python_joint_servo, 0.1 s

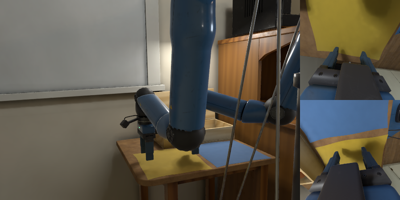R joints -37 13 91 0 -103 129, 426 47 762, 0 0 -100, -100 3 0, 70. L joints 3 0 107 0 -107 -95, 432 236 764, 0 0 -100, -100 3 0, 70. Torso joints 629. Base. Camera -437 484 1107, 95 -29 -14, -30 -95 -3
right.servo_j([-0.651, 0.222, 1.587, 0.000, -1.804, 2.253])
right.gripper.move(0.070)
left.servo_j([0.060, 0.002, 1.865, 0.002, -1.867, -1.659])
left.gripper.move(0.070)
torso.move(0.629)
base.move(0.000, 0.000, 0.000)

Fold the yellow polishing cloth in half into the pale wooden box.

right.servo_j([-0.656, 0.214, 1.554, -0.001, -1.764, 2.258])
left.servo_j([0.062, -0.014, 1.838, 0.002, -1.826, -1.661])
